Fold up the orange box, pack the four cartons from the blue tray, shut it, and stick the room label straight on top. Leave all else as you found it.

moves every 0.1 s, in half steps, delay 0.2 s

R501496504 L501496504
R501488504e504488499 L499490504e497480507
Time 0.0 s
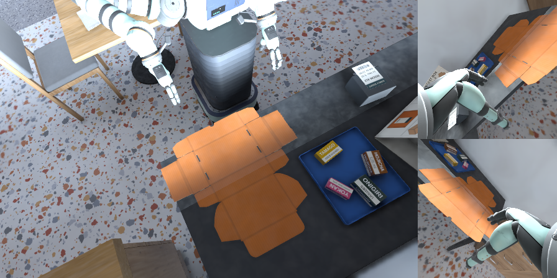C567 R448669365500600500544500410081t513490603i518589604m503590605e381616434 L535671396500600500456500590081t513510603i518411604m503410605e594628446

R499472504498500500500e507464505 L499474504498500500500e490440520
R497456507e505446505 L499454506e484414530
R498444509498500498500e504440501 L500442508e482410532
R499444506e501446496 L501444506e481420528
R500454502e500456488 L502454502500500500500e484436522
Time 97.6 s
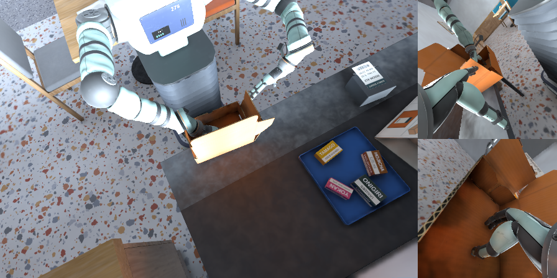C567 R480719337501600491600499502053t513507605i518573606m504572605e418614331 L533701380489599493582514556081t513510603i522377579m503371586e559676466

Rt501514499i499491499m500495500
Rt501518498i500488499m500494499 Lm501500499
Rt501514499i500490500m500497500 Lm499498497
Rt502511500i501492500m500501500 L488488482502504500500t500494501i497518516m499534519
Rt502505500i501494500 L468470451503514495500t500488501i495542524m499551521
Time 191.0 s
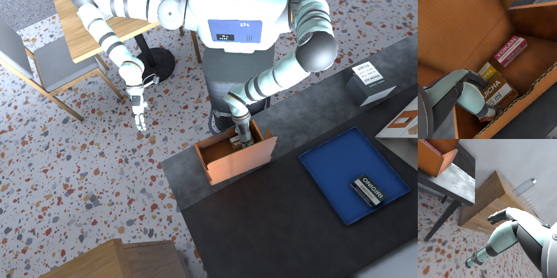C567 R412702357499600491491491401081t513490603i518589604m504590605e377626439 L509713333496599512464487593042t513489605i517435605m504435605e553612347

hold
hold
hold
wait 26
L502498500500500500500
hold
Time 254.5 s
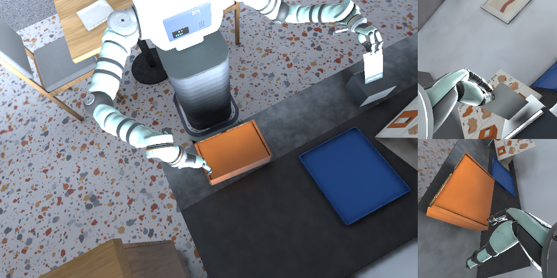C567 R467692299482598490598517489081t513489603i517586605m503589606e392652345 L632682404530556423480583552000t513462603i519455605m502455604e562703490

L420488438e487520478
L413494432e477536458
L413496432e472544440
L413496432e465546427
L413498432e458544421
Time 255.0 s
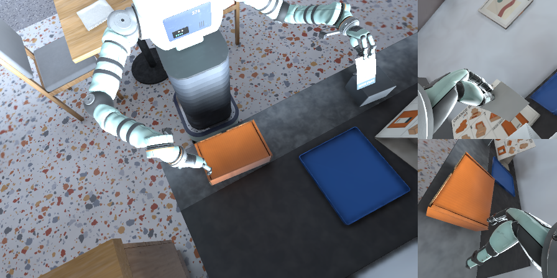C567 R467692299482598490598517489081t513489603i517586605m503589606e392652345 L616675390530556423479583552000t513462603i519455605m502455604e561704487

L413498432e451540416
L413496432
L413496434500500500500
L413496434
L413498434t502477487i498520489m502511494
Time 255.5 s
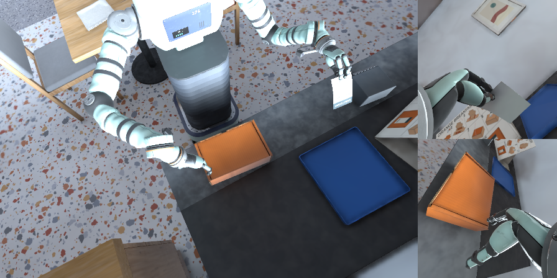C567 R467692299482598490598517490081t513489603i517586605m503589606e392652345 L592675370530556423480583552000t513462603i519455605m502455604e548716466

L412498438e450506445
L407496443e470502463
L406496449e478500470
L403498454e480498473
L400498457e482496473
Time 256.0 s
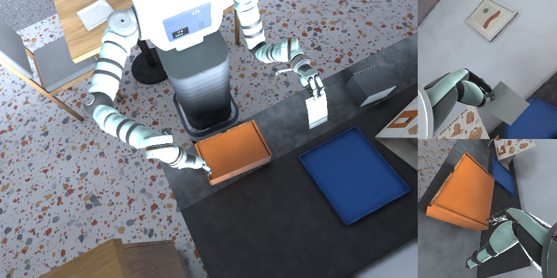C567 R466692299482598490598517490081t513489603i517586605m503589606e392652345 L568675352531556423479583552000t513462603i517455605m501456604e534719449

L400498461e484494471
L400498461e487492468
L398498461e491488463
L399498463e494484458
L399498463e496480452
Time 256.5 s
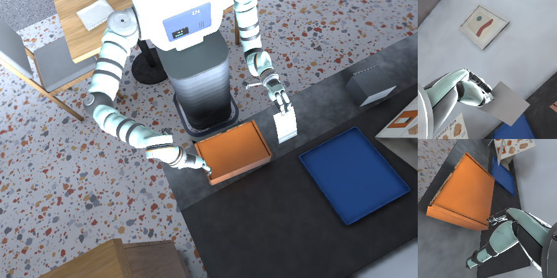C567 R466692299482598490598517489081t513489603i517586605m503589606e392652345 L540675340531556423479583552000t513462603i517455605m501456604e528718441

L398498461e497474445
L398498461e494470440
L401498463t502478488m503510494e491464436
L401498463e481460436
L410496467e465466448
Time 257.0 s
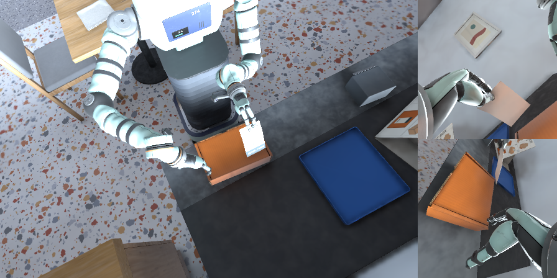C567 R466692299482598490598517489081t513489603i518586605m503589606e392652345 L512675329531556423479583552000t513462603i517455605m501456604e525712428

L447496482
L485496497
L501496504
hold
hold
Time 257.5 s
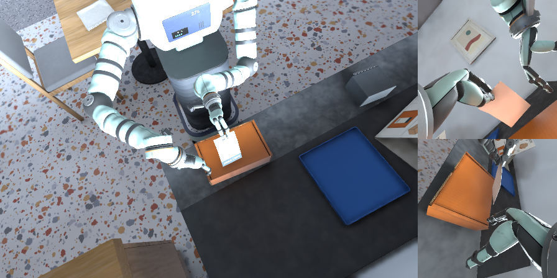C567 R466692299482598490598517490081t513489603i517586605m503589606e392652345 L493675322531556423480583552000t512462603i517455605m501456604e519706417

hold
L503498504
L505498503t501478488i500521488m503511493
hold
hold
